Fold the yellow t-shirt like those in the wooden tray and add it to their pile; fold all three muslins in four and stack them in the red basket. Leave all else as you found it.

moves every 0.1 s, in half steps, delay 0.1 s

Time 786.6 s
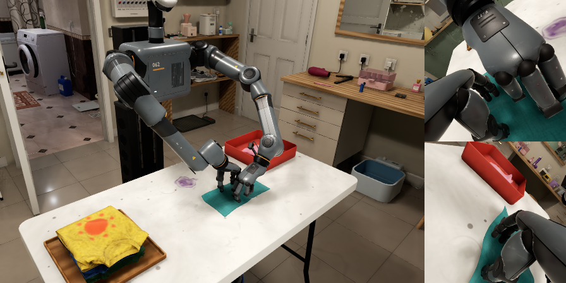C525 R524673522506600496573499569049t517516623i527582625m506581624r487540565e442568490 L537674508497600502573501569048t517484623i527420625m506419624r487460565e546583596

Ri499490499m500491499r500500497 Lt501487498i499508499m500509499r500500497
Rt500503500r500500497 Lt500497500m500505500
Rt499498501m500497501 Lt499502501i500503500m500503501r500500498
Rt499494502i500500501m500501501r500500501 L502502500t499506501i500500501m500500501r500500501
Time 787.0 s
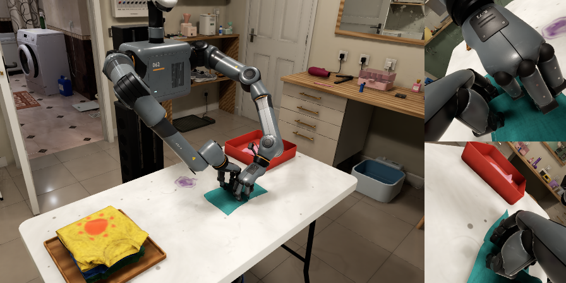C525 R524673522506600496573498569023t518532621i526571624m506571623r487540561e441568490 L537674508497600502573501569023t518468621i526429624m506429623r487460561e546583596

Rt499491502i500503501m500503501r500500504 L502502500500500500500t499509502i500497501m500497502r500500503
Rt499488502i500505501m500506501r500500506 Lt499512502i500495501m500494502r500500505
Rt500491501i500504501m500503501 Li500496500m500496501r500500504
Rt500492501i500503501 L502504502500500500500t500508501m500496501
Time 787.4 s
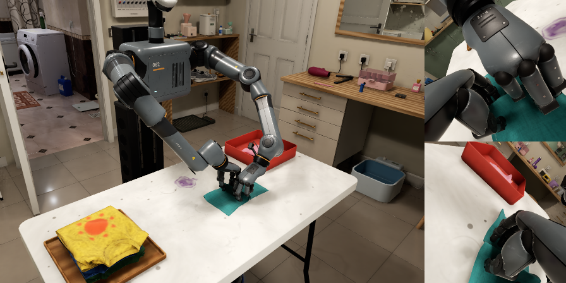C525 R524673522506600496573498569035t517523623i526573624m506574624r487540565e441568490 L537674508497600502573501569034t517477623i526426625m506427624r487460565e546583596

Rt500496500i500501500m500498500 Lt500504501i500501500m500499501
Rt500498501i500501500 Lt500503501m500500501
Rt500502500i500498500m500497500 L502506500t500499500i500502500m500502500
Rt500508499i500496499m500497499r500500499 Lt500495499
Rt501516497i499492498m500494498r500500497 L502506502500500502500t501486497i500506499m500506498r500500498
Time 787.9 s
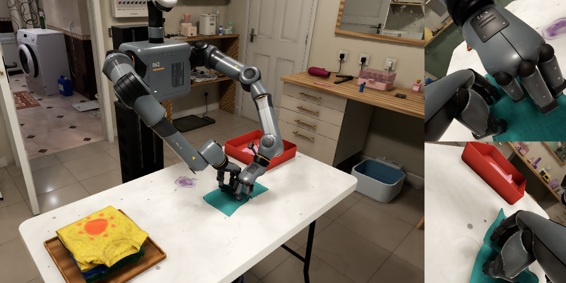C525 R524673522506600496573499569038t517519624i526574625m506573624r487540567e441568490 L537674508497600501573501569038t517480624i526426625m506426625r487460566e546583596

Rt502522495i499489498m500491497 Lt502479495i499509498m500509497r500500497
R500504500i499491499r500500497 Lt502481495i499509498m500509497
R500502500500500498500t501512497i499492499m500493499r500500497 Lt501487497i499507499m500507499r500500497
Ri500494499m500495499r500500497 Lt500493498i500505499m500505499r500500497
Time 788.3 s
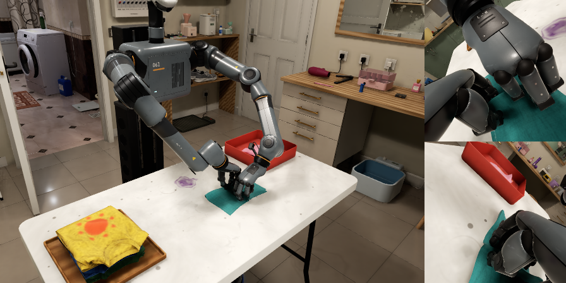C525 R524673522506600496573499569009t518539620i525564623m506564622r487540564e441568490 L537674508496600502573502568011t518462620i525435623m506435622r487460564e546583596

Rm500496500r500500497 Lt500495499i500505500m500505500
R500502500502500500500t500502500r500500497 Lt500495499i500505499m500505499r500500497
Rt500501501i500497500m500498501 L500500498498500500500t500497500m500503500
Rt500502500i500496500m500497500r500501498 Li500503500m500503500r500499497
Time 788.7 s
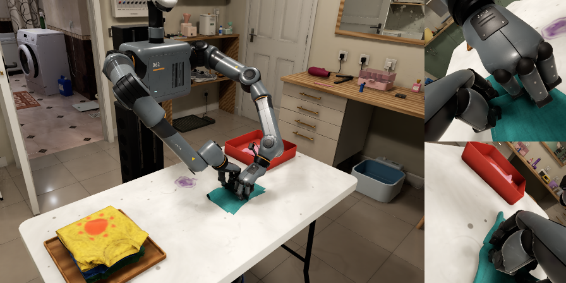C525 R524673522507600497573497569004t518541620i525561623m506561622r487540560e441569490 L537674508496600501573502569000t518456619i525440623m506440622r487460561e546583596

Rr500501498 Lt500499500
Rt500504499i500495499m500497499 Lt500497500i500504500m500503500
Rr500501499 L502502500t500496499i500504499m500504499r500499499
R498504498500500498500t500505499i500495499m500497500r500502499 L502502500500500502500t501494499i500505499m500504499
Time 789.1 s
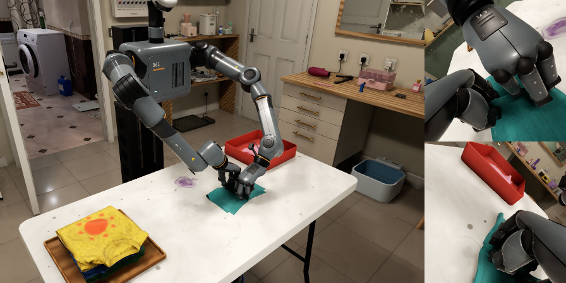C525 R524673523507600497573497569003t518540621i525559624m506559623r487541557e441569490 L537674508496600500573503568000t518457620i525440623m506441622r487459558e547583596

Rt501511496i499492498m500494498 Lt501492497i499506498m500505498r500499499
Rt501512496 Lt501491497i499507498m500506498
Ri499491497m500493497 Lt501490496i499508498
R500504498t501512495 Lm500506498
Ri499490497 Lt501489496m500507497
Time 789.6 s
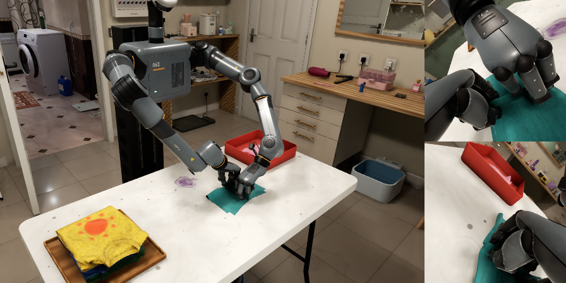C525 R524673522508600497573496569000t517541621i525559624m506558623r486543556e440569490 L537674508495600500573504568000t518457620i525441624m506442623r486457557e546584596

Rt502513495 Li499509497
R500504500502500500500
Rm500493498 Lt501488495
L500504502498500500500
Lm500507497
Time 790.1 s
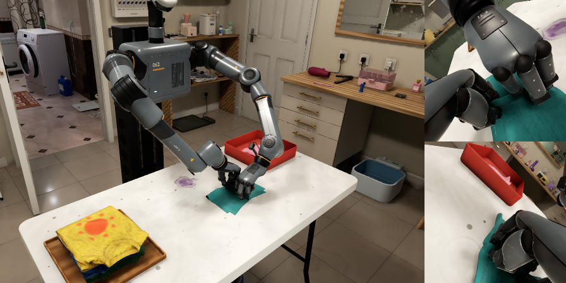C525 R524673522508600498573495569000t517541621i524558624m506557623r486543556e439570489 L537674508495600500573504568000t518457621i525441624m506442623r486457557e546584596

Rt502514495i499490497m500493497
L500504500
Rm500492497
Rt502515494i499490496
hold
Rm500492496
hold
R498502498 L500500500502500500500
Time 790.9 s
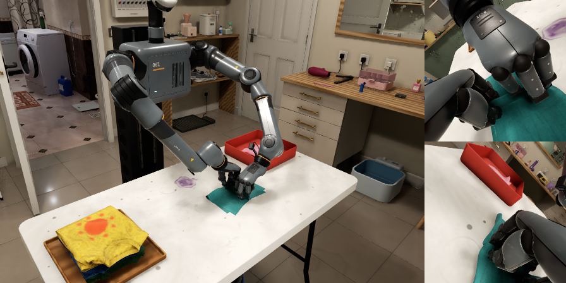C525 R524673522508600498573495569000t517541622i524557624m506557624r486543556e439570489 L537674508495600499573504568000t518457621i525441624m506443623r486457557e547584597

R498498498498500502500 L500498500
R500494500 L500494500
R500488502 L500488500
R500486500 L500484500
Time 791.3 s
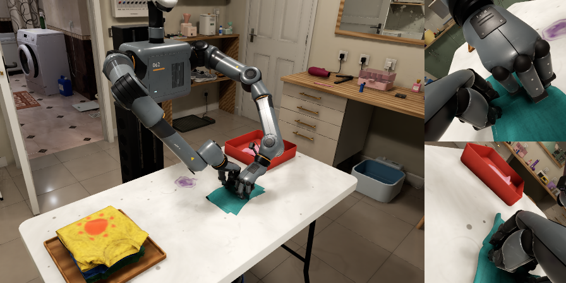C525 R524672522507600497573496569000t517541622i524557624m506557624r486543556e440568489 L537673508495600500573504569000t518457621i525441624m506443623r486457557e547583597

R500484500 L500484500
R500484500498500502500 L500484500502500498500
R500482500 L498482500
R502480502 L500480500
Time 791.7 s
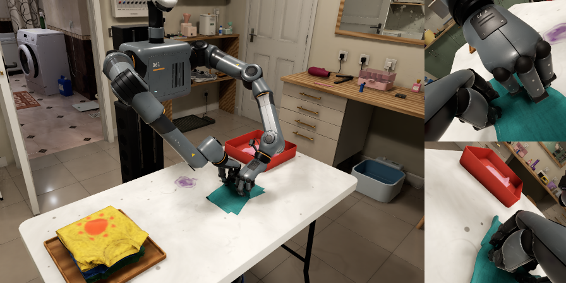C525 R524669522507600496573498569000t517541622i524557624m506557624r486543556e440565489 L537669508496600501573502569000t518457621i525441624m506443623r486457557e548580597

R500478500 L500478500
R500476500498500500500 L498474500
R498474500 L500472500502500498500
R500470502 L498470502
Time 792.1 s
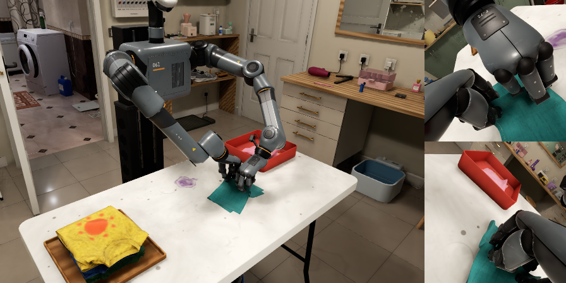C525 R524664522507600495573498569000t517541622i524557624m506557624r486543556e440560490 L537664508496600501573502569000t518457621i525441624m506443623r486457557e550576598

R500470502498500502500e496476500 L498468502
R498470500e498474502 L500466502
R498468500 L500468502
R498466502498500500500 L498466502502500500500
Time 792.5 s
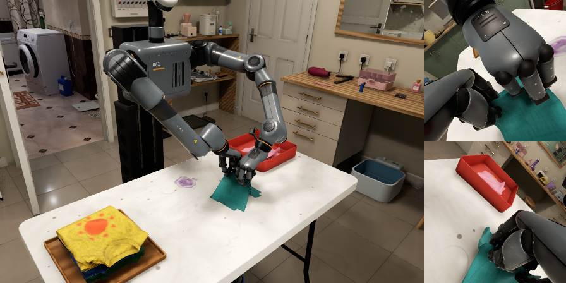C525 R524657522506600494573499568000t517541622i524557624m506557624r486543556e439555490 L537658508497600502573501568000t518457621i525441624m506443623r486457557e551571599

R500466504 L498464502
R498466504 L498464504
R498466504 L498464506
R498462508 L498462506
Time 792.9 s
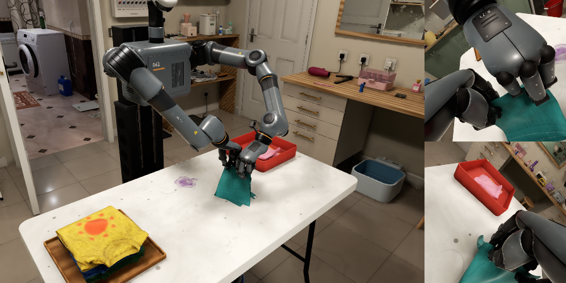C525 R523650523506600493573500568000t517541622i524557624m506557624r486543556e438548491 L537650509497600503573500569000t518457621i525441624m506443623r486457557e552565600

R498460510 L498462510
R498460512 L498460512
R498462514 L496460514
R496464514500500502500 L496462514
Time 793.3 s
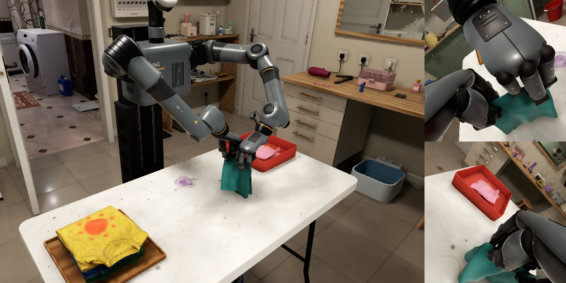C525 R523641525506600493573500568000t517541622i524557624m506557624r486543556e437541492 L536642511497600502573500569000t518457621i525441624m506443623r486457557e554559603

R498466514 L498464514
R498468516 L498468516
R498470518 L498470518
R500472520 L500472522
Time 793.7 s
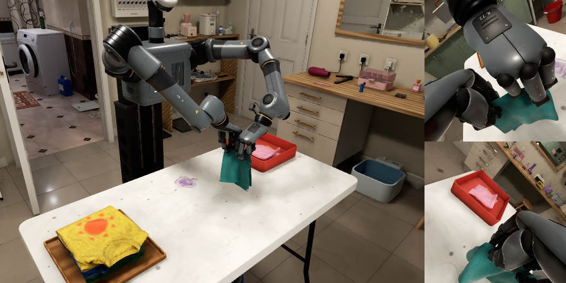C525 R522634529506600493573500568000t517541622i524557624m506557624r486543556e436534494 L536634514497600502573500569000t518457621i525441624m506443623r486457557e555553607

R502472522 L500472522
R502474526 L502472524
R502474528 L502474526
R502476528 L502476528
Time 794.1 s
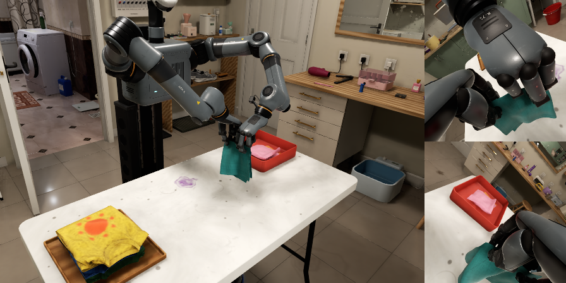C525 R522628534506600493573500568000t517541622i524557624m506557624r486543556e436529497 L536628519497600502573500569000t518457621i525441624m506443623r486457557e556548613

R502478528 L502480528
R502488516 L502488518
R500496506
L498500500
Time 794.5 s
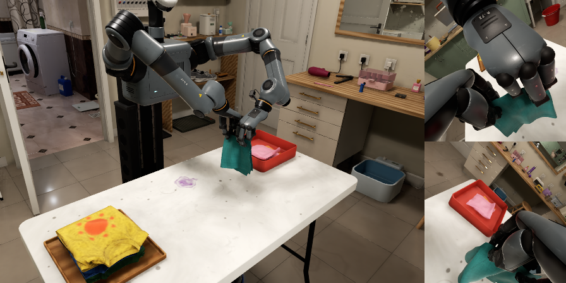C525 R523625538506600493573501569000t517541622i524557624m506557624r486543556e437525499 L536625524497600502573501569000t518457621i525441624m506443623r486457557e557545618

hold
hold
hold
hold
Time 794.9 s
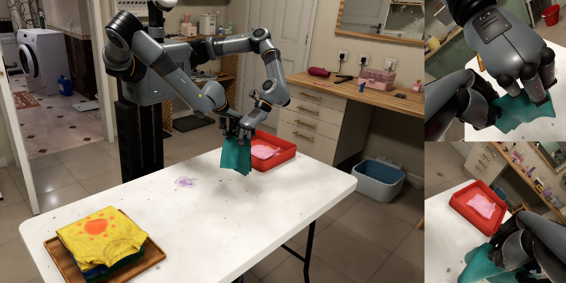C525 R523625538506600494573500569000t517541622i524557624m506557624r486543556e437525499 L536625524497600503573500569000t518457621i525441624m506443623r486457557e557545618

hold
hold
hold
hold
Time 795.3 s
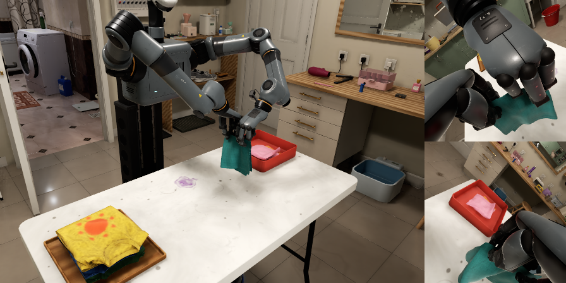C525 R523625538506600494573500569000t517541622i524557624m506557624r486543556e437525499 L536625524497600503573500569000t518457621i525441624m506443623r486457557e557545618

hold
hold
hold
hold
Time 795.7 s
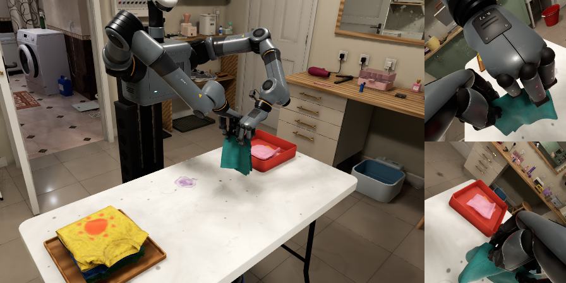C525 R523625538506600494573500569000t517541622i524557624m506557624r486543556e437525499 L536625524497600503573500569000t518457621i525441624m506443623r486457557e557545618

hold
hold
hold
B500500505
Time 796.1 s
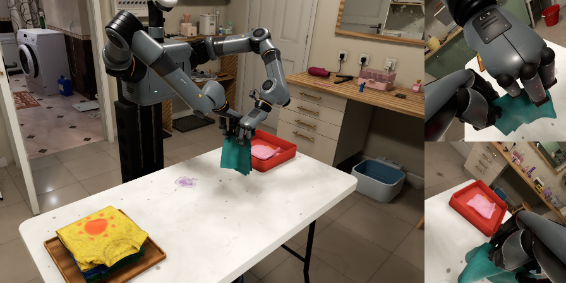C525 R523625538506600494573500569000t517541622i524557624m506557624r486543556e437525499 L536625524497600503573500569000t518457621i525441624m506443623r486457557e557545618

B500500518
L502500502 B500500536
R502500504 B500500553
R504500506 B500500564
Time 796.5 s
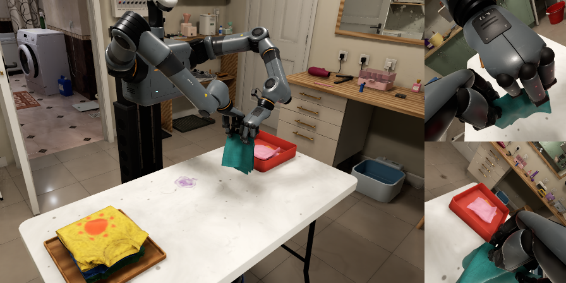C525 R527625544506600494568500573000t517541622i524557624m506557624r486543556e442525500 L541625531497600503568500573000t518457621i525441624m506443623r486457557e556545624

B500500569
L500498502 B500500568
R498498500 B500500563
B500500553
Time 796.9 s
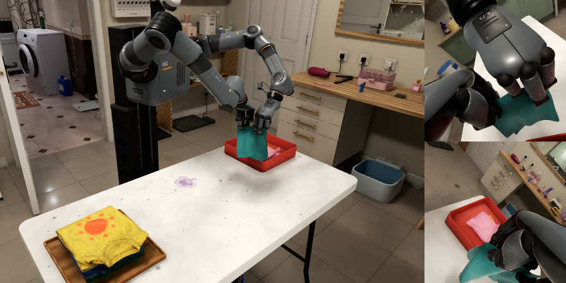C525 R539625565507600495552500585000t517541622i524557624m506557624r486543556e465525503 L556625555496600502552500585000t518457621i525441624m506443623r486457557e552545648

B500500540
R500500498 B500500522
R498500496 L498500496
R498500494
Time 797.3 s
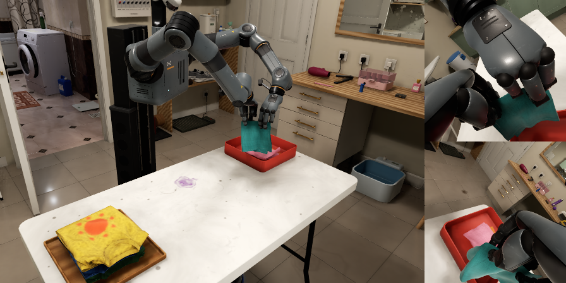C525 R544625576507600496543501590000t517541622i524557624m506557624r486543556e478525508 L561625568496600501543501590000t518457621i525441624m506443623r486457557e546545662

hold
hold
hold
hold
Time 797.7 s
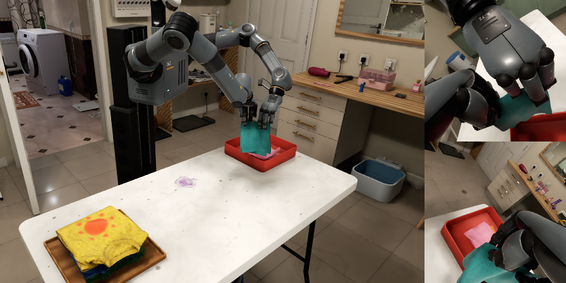C525 R543625575508600496543500590000t517541622i524557624m506557624r486543556e478525508 L561625566496600501543500590000t518457621i525441624m506443623r486457557e547545662

hold
hold
hold
hold
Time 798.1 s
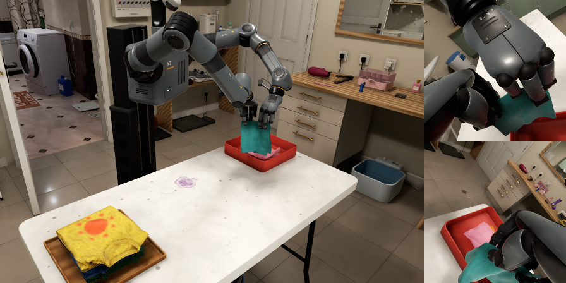C525 R543625575508600496543500590000t517541622i524557624m506557624r486543556e477525508 L561625566496600501543500590000t518457621i525441624m506443623r486457557e547545662

hold
hold
hold
hold
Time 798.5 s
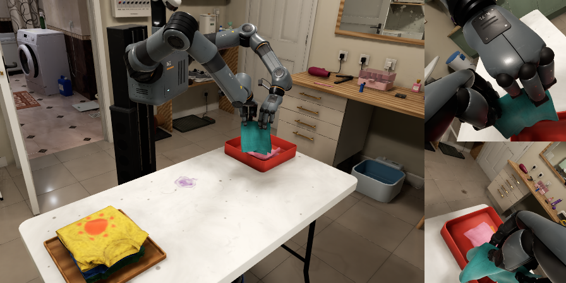C525 R543625575508600496543500590000t517541622i524557624m506557624r486543556e478525508 L561625566496600501543500590000t518457621i525441624m506443623r486457557e547545662

hold
hold
hold
hold
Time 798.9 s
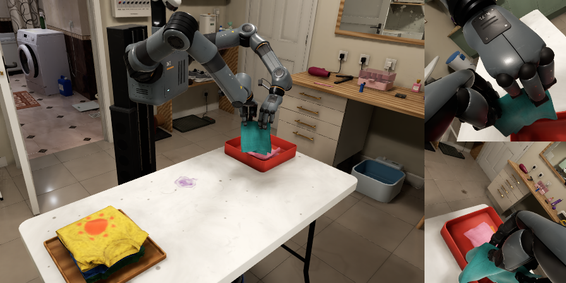C525 R543625575508600496543500590000t517541622i524557624m506557624r486543556e478525508 L561625566496600501543500590000t518457621i525441624m506443623r486457557e547545662

R510498528500506498500 L506498522502506500500
R521496556502514498500 L513496546502514498500
R527496570502516498500 L519496558502516498500m500507497
R527496570502516496500 L517498556502516498500
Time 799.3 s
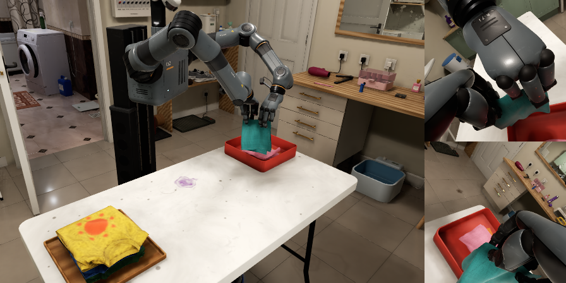C525 R546624582508600497549499587000t517541622i524557624m506557624r486543556e481524512 L563624572497600503549499587000t518457621i525441624m506443623r486457557e546545664

R527496562502516496500 L519498552502516498500
R527496556502516496500 L519496548504518498500
R527496556502516496500 L521496546504518498500
R529498556502516496500 L523498546504516498500
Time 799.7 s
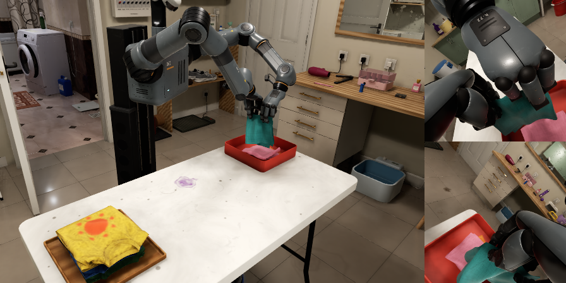C525 R552624596509600497559497581000t517541622i524557624m506557624r486543556e488522523 L567624584499600505560497580000t518457621i525441624m506443623r486457557e545545670

R531498552502516496500 L525498544502516498500
R533498551502516496500 L527498544502516498500
R535498547502516496500 L531498540504516498500
R537498543502516496500 L533500537504516496500
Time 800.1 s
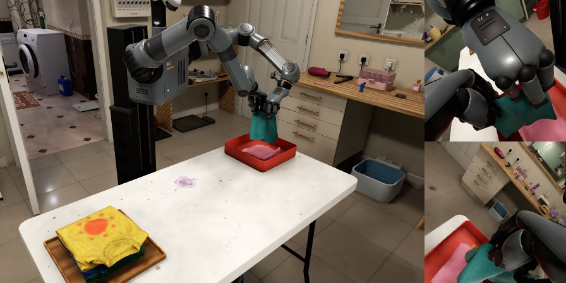C525 R559623607511599497568494573000t517541622i524557624m506557624r486543556e493521536 L573623594501600506569495573000t518457621i525441624m506443623r486457557e545545672

R537498539504510494500 L533500535506510494500
R539500537508502492500 L535500537508504494500
R539502537508498490500 L537500537508500492500
R539502535508498490500 L539502535508500492500
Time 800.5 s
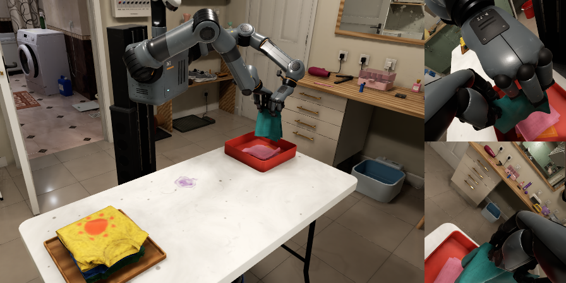C525 R568623616515599500572489569000t517541622i524557624m506557624r486543556e497524544 L581623602506599510573489568000t518457621i525441624m506443623r486457557e545546672

R537500537508498490500 L539502535508500490500e500492494
R535502535508500490500 L535502535510500490500
R533502533508500490500 L533500533508500490500
R530502530508498490500 L532502530508500492500
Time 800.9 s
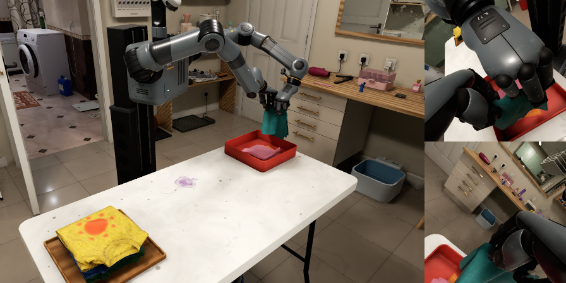C525 R576624624522597506570480568000t517541622i524557624m506557624r486543556e501533545 L589624610513598516572480567000t518457621i525441624m506443623r486457557e545545672

R530502528508498492500 L532502528508500492500
R530502526508498494500 L530504526506502494500
R530504526506500494500 L530504528506502494500
R528506528506500492500 L528506528506500494500i499509497
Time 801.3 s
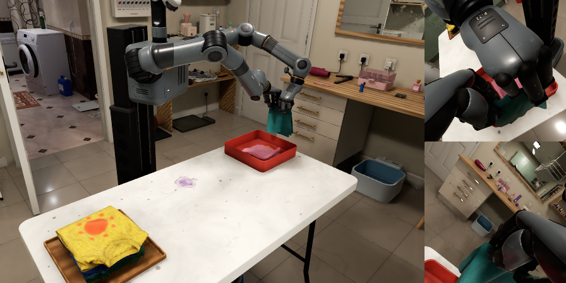C525 R583624630526596512568473568000t517541622i524557624m506557624r486543556e504542546 L596624616517596521571473565000t518457621i525441624m506443623r486457557e545545672

R524506526506500492500 L526504524506500494500
R522506520506498492500 L522506520506500494500
R516508514506498494500 L514508512506500492500
R510510508506500494500 L510510508506500492500
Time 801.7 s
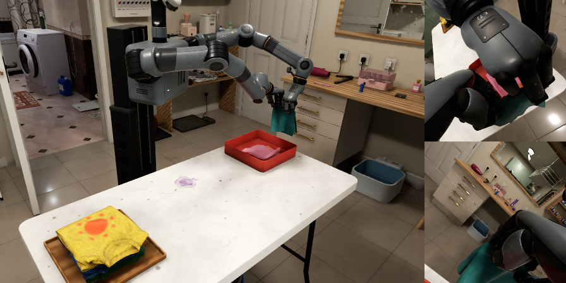C525 R588625635531594516566467567000t517541622i524557624m506557624r486543556e506550548 L602626621522594525570467564000t517457621i525441624m506443623r486457557e545546671

R504514504506500494500 L504512504506500494500
R498520502504498494500 L500518500504500496500
R498526500504498494500e502540488 L498526498504500496500
R500532500504500496500e500546492 L500532500504500496500
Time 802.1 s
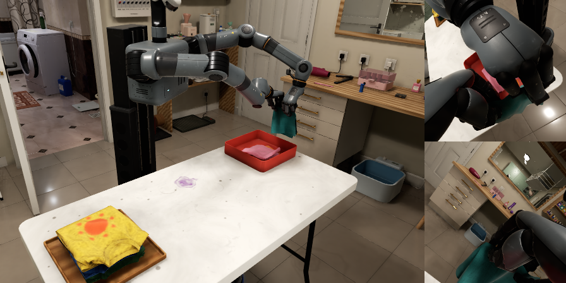C525 R589629636535592519564462567000t517541622i524557624m506557624r486543556e507559546 L603629622525592528568462563000t517457621i525441624m506443623r486457557e545546670

R498534500504500496500e496556486 L498536500504500496500
R498536500506500496500e494562486 L498536500504500496500
R500532500506498496500 L498532498504502494500
R496532500504498496500 L498530498
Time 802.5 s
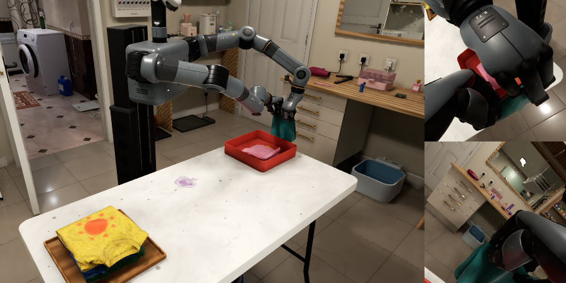C525 R589636636537590522563458565000t517541622i524557624m506557624r486543556e506570543 L603637622528591531567458561000t517457621i525441624m506443623r486457557e546549669

R494524498504500496500 L496524496502500496500
R492520494504500496500 L492520494504500496500
R486518486504500496500 L484518488504500496500
R480516482504500496500 L480516482502500496500
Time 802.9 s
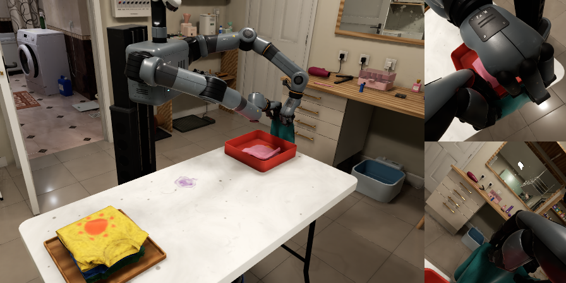C525 R588642635540589525562455564000t517541622i524557624m506557624r486543556e504580541 L602642621531589534566454560000t517457621i525441624m506443623r486457557e547550668

R476514480504500496500 L476516478502500496500
R474516478502498496500 L474514478504500496500
R474516478502498496500 L474514478
R476514478504500498500 L476512478502500498500t502487495e502490480
